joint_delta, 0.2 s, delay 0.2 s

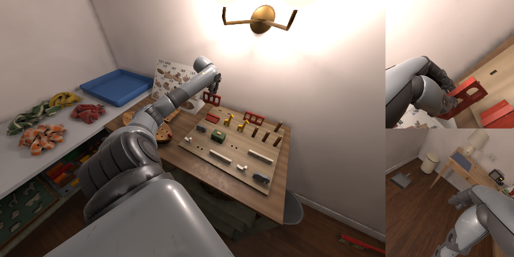R joints 82 120 -67 119 -101 95 -95, 421 -437 341, 0 0 -100, 36 -93 0, 96, tips 17 -13 122, 29 106 123, 6 107 125, -18 107 121. L joints 26 58 -5 80 46 -71 20, 638 548 179, 0 0 -100, -95 -31 0, 5, tips 16 -37 123, 25 -59 125, 6 -59 125, -14 -43 56. Torso joints 657. Base. Head 52 46. Camera 100 63 613, 43 55 -72, 78 -62 0

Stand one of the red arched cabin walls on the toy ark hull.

R500500500500500500500500t500500500 L292548674635569479468495t505465482i498519492m500518491r500500501 B500500500
